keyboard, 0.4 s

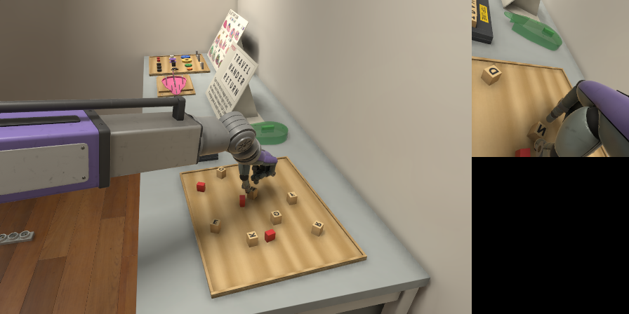R 47 511 687, 0 100 -1, 53 1 85, 12, tips 15 26 122, 15 69 123, 7 37 87, -9 32 78, -18 32 70. Base. Camera 1385, 1 53 85, 100 -1 0

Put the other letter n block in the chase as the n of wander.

> d1 f13 w1 i1 x12 thumb 0 6 0 index 1 -6 -1
